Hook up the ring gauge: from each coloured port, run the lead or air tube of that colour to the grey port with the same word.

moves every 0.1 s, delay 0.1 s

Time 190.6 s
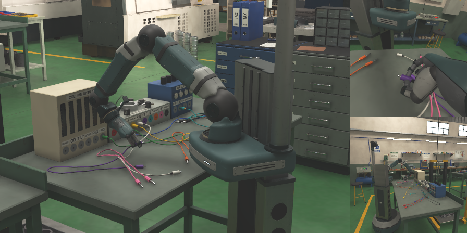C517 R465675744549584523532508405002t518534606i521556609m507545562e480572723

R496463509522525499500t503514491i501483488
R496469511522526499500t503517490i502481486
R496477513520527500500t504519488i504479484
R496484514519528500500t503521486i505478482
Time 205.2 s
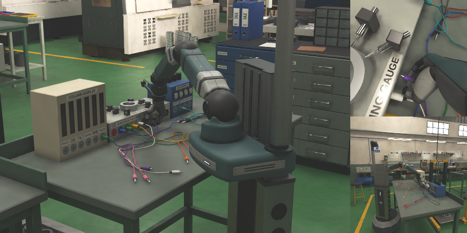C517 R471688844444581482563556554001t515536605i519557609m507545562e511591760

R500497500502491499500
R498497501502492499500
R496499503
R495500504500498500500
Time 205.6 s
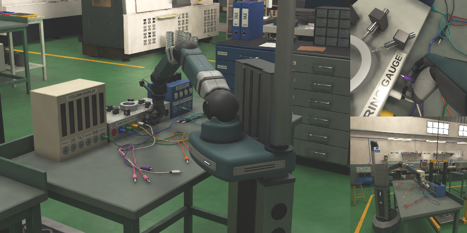C517 R470687844448582477557553563001t515536605i519557609m507545562e511590760

R496500502
hold
Rt502510495i503485491m500500501
Rt503512493i504483489
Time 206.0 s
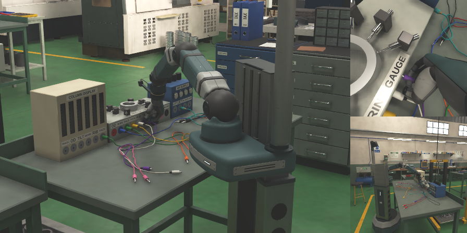C517 R469687845448582477557553563000t514536605i519557608m507545562e510592760

R499500501t503516491i504480486
R497500503t504518489i505478484
R493499505t505520487i506477481
R490499506499500500500
R488499507i505477482
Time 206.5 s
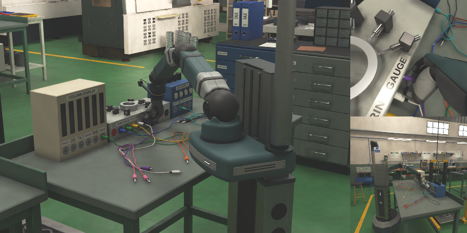C517 R469687846448582477557553563000t512536604i519556608m506545563e510594761

R489498507t509519488
R489498505
hold
hold
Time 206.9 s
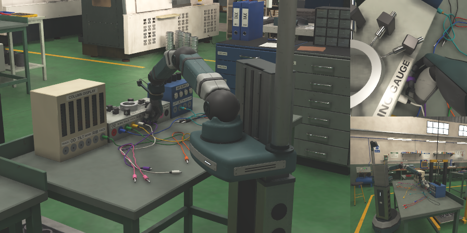C517 R468687847448582476557554561000t509538603i519556608m507545563e509597762

R494498502
R498499500
R501499498
R505499496
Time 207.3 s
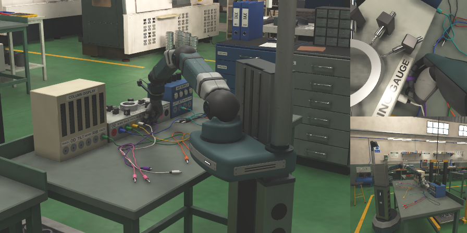C517 R468687846448582477557554562000t510538603i519556608m507545563e509595761

R508500495500500500500
R510500494
R507499496
R503500499t506516490i504480485m500500499
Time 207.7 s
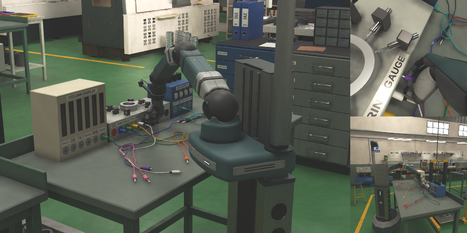C517 R470687844448582477557553562000t513537604i519556608m506545563e510592760

R501501500499500500500t506512493i503483488m500500498
Rt505508496i502486492
Rt505506497i502488493
R499500499500500500500t505507496m500500501
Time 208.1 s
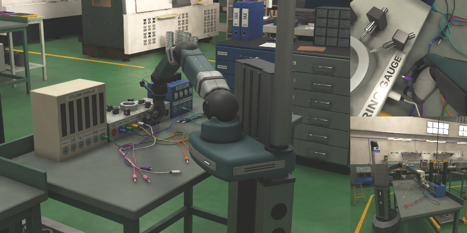C517 R471687844448582476558554562000t513536604i519556608m507546561e511591760

hold
hold
hold
R500499500504500501500
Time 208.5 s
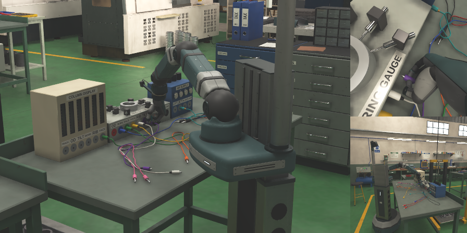C517 R471687844448582476558554562000t514536605i518557609m506546562e511591760

R499498500508500503500
R498498500507500503500t502507496
R497499502505500502500
R495500504
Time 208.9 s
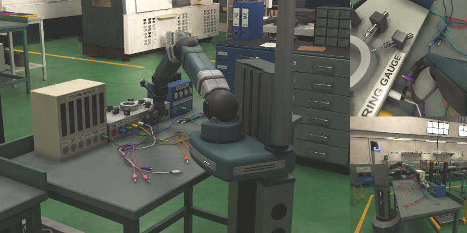C517 R471687844446582483556550566000t514536605i519557609m506546562e511587759

R495499504
R497499502
hold
Rt503510495i503485490
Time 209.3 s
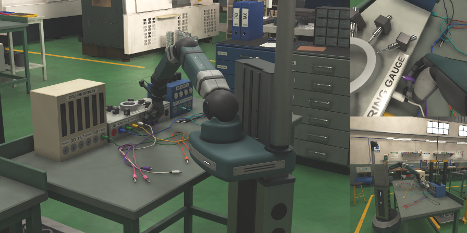C517 R469687846445582485556549567000t513536605i519557609m506546562e511588759

Rt503512493i504483488
R499500501t504516491i505480485
R497500501501502501500t505518489i505478483
R494499502502503502500t505520487i505477481
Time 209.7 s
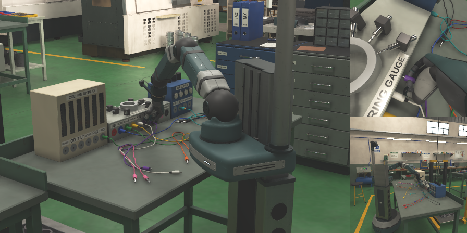C517 R469687846445582485556549567000t512536604i518556608m506546562e511588759

R492498503502503502500
R491498504502503502500t506519488
R489497505t507518489
R487496505t511518489i505477483
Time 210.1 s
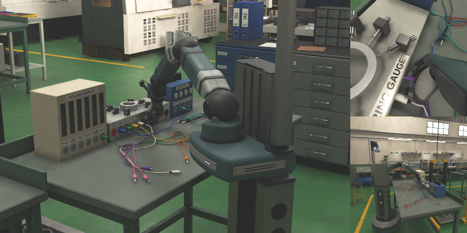C517 R468687847442581489558550565000t509538603i519556608m506546562e510588759

R488497505
hold
hold
R495498500
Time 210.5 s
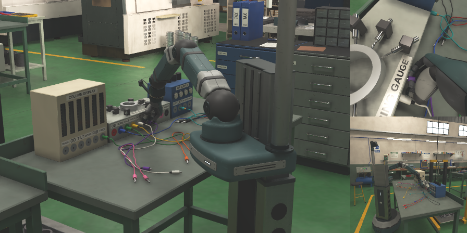C517 R466687848442580490558550564000t509538603i519556607m506546562e510589759

R499498498
R502499497
R505499496
R508500495500500499500
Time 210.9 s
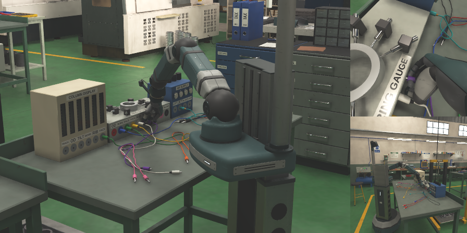C517 R467687847442581490558550565000t512537604i519556608m506546562e510588758

R509500494
R506500496
R504501500t506516489i505480485
Rt505513492i504483488m500500499
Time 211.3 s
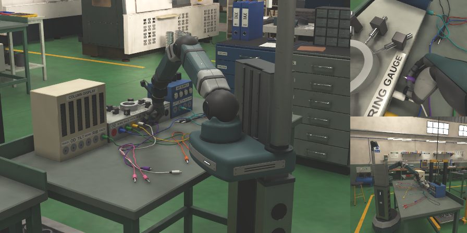C517 R469687845442581490558549565000t513536605i519556608m506546562e511586758

Rt505509495i503486492
R501499498t504507496i502488493
R506499494
R512497491501499499500
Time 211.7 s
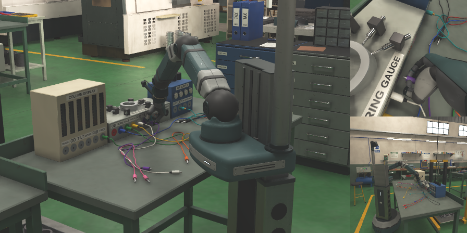C517 R470687845442581490558549565000t514536605i520556609m507546561e511585758

R518495487504495499500i496490494m500500501
R520494484509491498500
R520495482515485497500t504509495i494491493
R518497482520481495500t504511493i495488491
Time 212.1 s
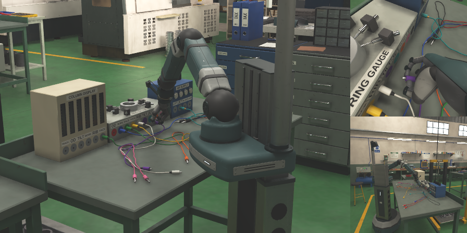C517 R477686840444583492554544572000t513536605i526554608m507546562e515577754

R517498483522480493500t505514492i495486490
R515501484522481492500t506515490i497484488
R512507487518486492500t507517489i501480485
R508513490513490494500t507520487i504477482
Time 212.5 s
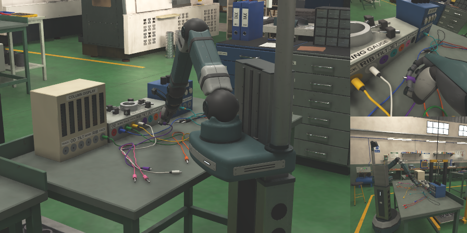C517 R485685833453588504533513594000t513537604i520556608m506546562e519569749

R503517495507495497500t507518488i505478483
R501517499t506515491i503482487
R500515500t506511494i503485490m500500498
R500514500500500500500t505507496i502488493m500500499
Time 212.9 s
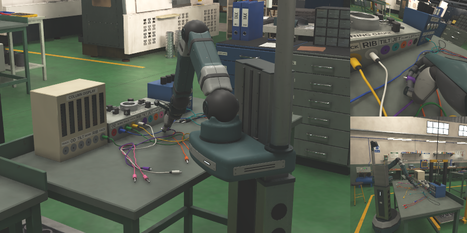C517 R487692831458590511524500597000t513536604i519556608m506546562e519571751

R500509500
R500503500m500500501
Rt504509495i502487491
Rt504511494i502484490m500500501
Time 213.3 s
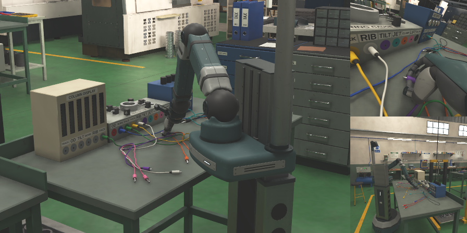C517 R487695831458590511524500597000t514536605i520557609m507546561e518574753

Rt504513493i503482488
Ri503484489
Rt501505498i501493497
R500502500t500499500i500501500
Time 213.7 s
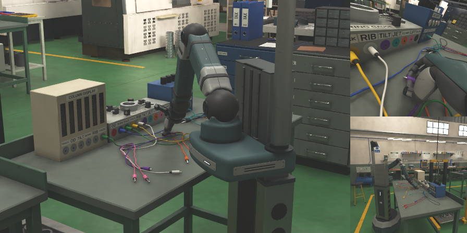C517 R487695831458590511524500597000t514536604i519556608m506546562e518574753

R500503500t500496501i499503500
R500503499t500495501i499504499
R504503498
R508503497500501499500t500497501
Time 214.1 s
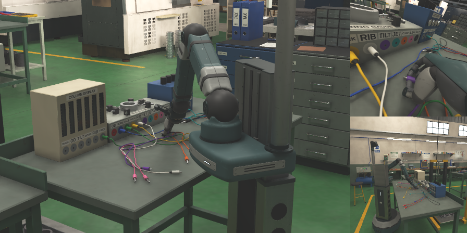C517 R487695831458590511524499597004t514534604i518559608m506546562e518574753

R507503497t499497501
Ri500501501
Rt498497501
Rt497497501i500502501
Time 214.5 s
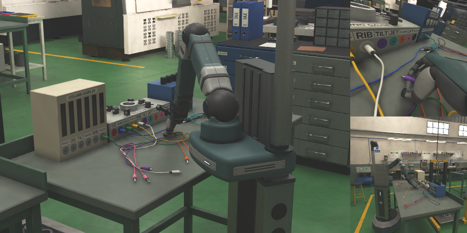C517 R490695830458590511525499597006t515532604i518561608m506546562e519574753

Rt502500503i500496501m500498511
Ri500495500m500498512
Rt503502502
Ri500499499
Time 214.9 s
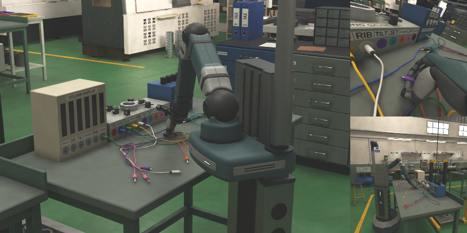C517 R490695830458590511525499597004t516532605i518558608m507543570e519573753

Rt502507497i502492495m500500501
Rt502516492i503484490m500500498
Rt503523486i505478484m500500497
Rm500500497
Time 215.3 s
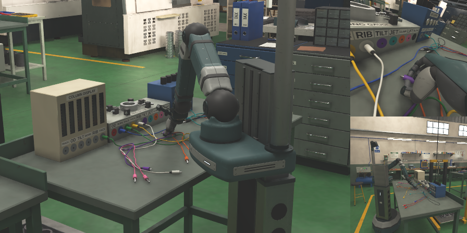C517 R490696830458590511525499597001t518534605i519557607m507543572e519574753

Rt502523486i504478484m500500497
Rm500500497
Ri505478485m500500497
R499500500
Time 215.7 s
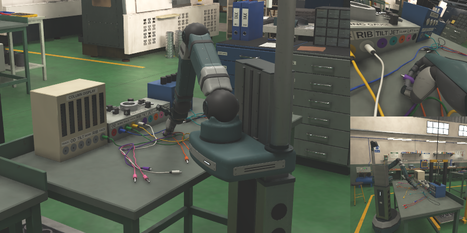C517 R490696830458590511525499597000t518535605i519556607m507543568e519574753

R500490500m500500497
R500478501
R498468503497502501500t502520487i504480487m500500497
R494465506493505503500t502516490i504484490m500500497
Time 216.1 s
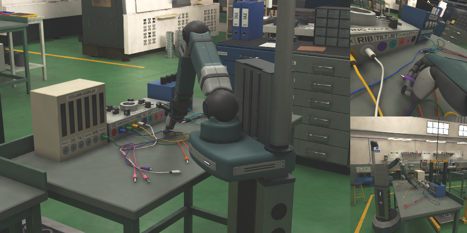C517 R490691830458590511525499597000t517535606i519556607m507544565e520570751

R487476511486509506500t502512493i503487493
R482491516480514507500t501510494i502489494m500501498
R479502518477517507500t501513492i503487492m500502500
R479507518478518505500t502515490i504484490
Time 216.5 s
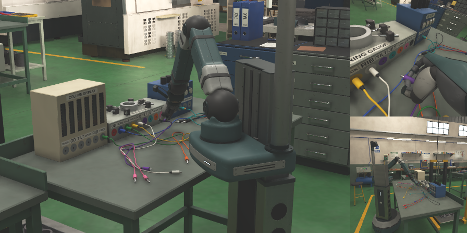C517 R485681834452588500537520591000t517535606i519556608m507544562e519567748

R480511516482515503500t502518489i504482488
R481514514488510502500t503520487i505480486
R483512512494506501500t503522485i505479484
R485507510498502501500t503523484i505478484
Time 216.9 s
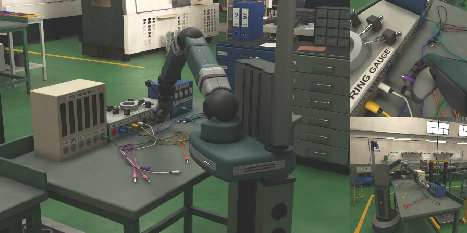C517 R476685841446583488553545572001t517535606i519556608m507545562e514579755

R491503506t503522485i505479485
R497501502500500500500t503518488i504482488m500500499
Rt502514491i503485491m500501498
Rt501510494i502489494
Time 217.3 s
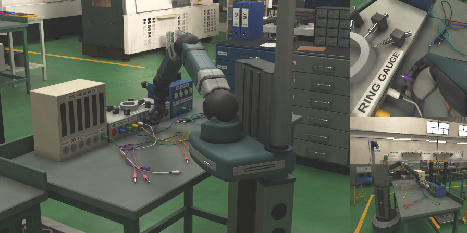C517 R471687844445583487554547570001t517535606i519556608m507545562e512584757

Rm499500500
R499500501499502500500m500499501
R497500502497504501500
R496500503497504500500
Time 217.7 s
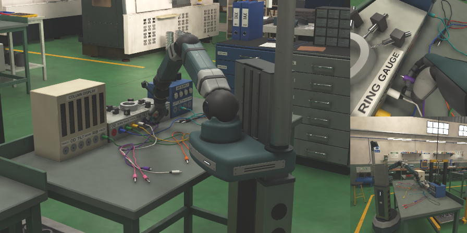C517 R471687844445582487555547569001t516535606i519556608m506546561e512584757

R496499503498502500500
R496499503
R496500503
hold
